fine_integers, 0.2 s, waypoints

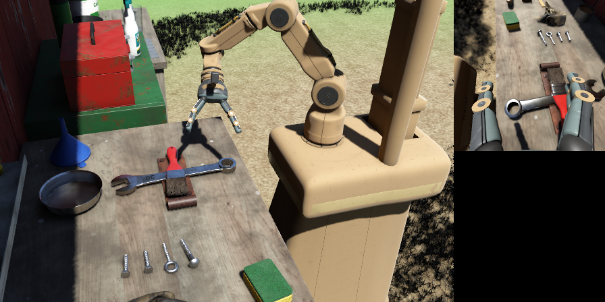R 375 9 1033, 18 77 -61, 98 -15 10, 106, tips 0 -64 123, 10 62 123, -10 62 124. Camera 585 923 1612, -21 -79 -57, -97 26 0
37454,851,103313,-18131,-16351,-9852,10590,0,-6373,12253,967,6221,12308,-967,6237,12361

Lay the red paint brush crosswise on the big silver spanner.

done
